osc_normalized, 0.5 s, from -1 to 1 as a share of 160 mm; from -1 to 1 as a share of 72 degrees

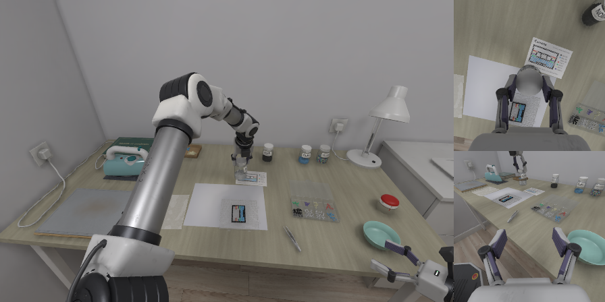R 651 55 117, 3 97 -24, 100 -4 -1, 84. L 625 597 144, 18 28 -95, 86 -51 1, 47. Camera 113 71 672, 53 65 -55, 77 -64 0

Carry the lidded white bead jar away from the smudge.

[0.000, 0.000, 0.000, 0.000, 0.000, 0.000, -0.75, -0.024, 0.478, -0.180, -0.001, 0.002, 0.052, 0.22]
